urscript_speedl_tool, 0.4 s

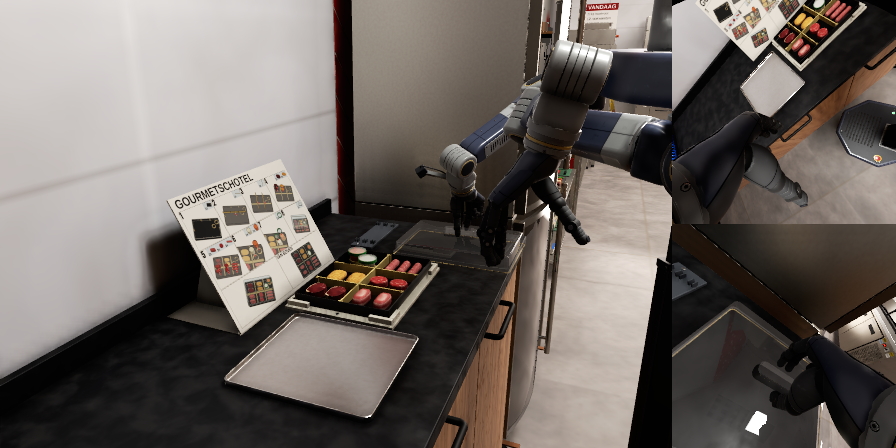R 324 486 1416, 0 100 0, 46 0 89, 38, tips 15 20 124, 24 73 126, 6 74 125, -10 41 66, -21 39 60. L 273 277 723, 32 93 -20, 79 -37 -48, 96, tips 15 12 123, 21 -106 124, 4 -106 125, -13 -107 122, -28 -104 102. Base. Camera 549, -1 31 95, 100 3 0

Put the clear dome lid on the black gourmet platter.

speedl(in_tool([0.000, 0.000, 0.002, 0.00, 0.00, 0.00]), a=5) # right
rq_move(178) # right
set_thumb([0.000, 0.013, 0.000]) # right
set_index([-0.003, -0.015, 0.000]) # right
set_middle([0.000, -0.010, 0.000]) # right
set_ring([0.000, 0.000, 0.000]) # right
set_little([0.000, 0.000, 0.000]) # right
speedl(in_tool([0.000, 0.000, 0.000, 0.00, 0.00, 0.00]), a=5) # left
rq_move(0) # left
set_thumb([0.000, 0.000, 0.000]) # left
set_index([0.000, 0.000, 0.000]) # left
set_middle([0.000, 0.000, 0.000]) # left
set_ring([0.000, 0.000, 0.000]) # left
set_little([0.000, 0.000, 0.000]) # left
set_base([0.000, 0.000, 0.000])
